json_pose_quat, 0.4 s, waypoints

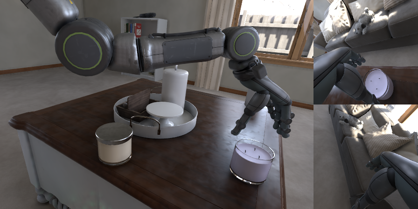R 567 -452 797, 0 0 -100, 100 0 0, 114, tips 18 -13 147, 25 124 148, 5 125 149, -15 125 145, -33 123 122. L 779 209 637, 0 1 -100, -99 17 0, 114, tips 18 13 147, 25 -125 148, 4 -125 149, -15 -125 145, -33 -123 122. Camera 391 -140 871, 24 90 -38, 97 -23 6
{"right": {"position": [0.567, -0.452, 0.797], "rotation": [0.001, -0.707, -0.707, 0.001], "gripper": 0.114, "thumb": [0.018, -0.013, 0.147], "index": [0.025, 0.124, 0.148], "middle": [0.005, 0.125, 0.149], "ring": [-0.015, 0.125, 0.145], "little": [-0.033, 0.123, 0.122]}, "left": {"position": [0.779, 0.209, 0.637], "rotation": [0.000, -0.643, 0.766, 0.003], "gripper": 0.114, "thumb": [0.018, 0.013, 0.147], "index": [0.025, -0.125, 0.148], "middle": [0.004, -0.125, 0.149], "ring": [-0.015, -0.125, 0.145], "little": [-0.033, -0.123, 0.122]}}

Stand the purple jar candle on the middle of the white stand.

{"right": {"rotation": [0.000, -0.707, -0.707, 0.000]}, "left": {"position": [0.780, 0.211, 0.558], "index": [0.026, -0.124, 0.148], "little": [-0.034, -0.123, 0.123]}}
